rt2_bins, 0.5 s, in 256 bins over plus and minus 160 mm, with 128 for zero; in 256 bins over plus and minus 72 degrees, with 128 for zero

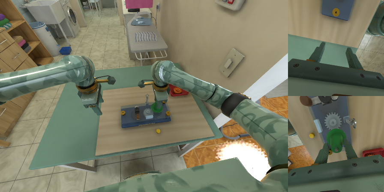R 443 -145 138, 1 -1 -100, 100 -3 1, 41. L 432 137 192, -1 0 -100, -100 3 1, 60. Base. Head -10 51. Camera 129 -14 603, 62 -11 -78, -18 -98 0

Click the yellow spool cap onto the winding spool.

0 113 129 155 128 128 128 161 128 128 128 128 128 128 117 128 128 128 128 128
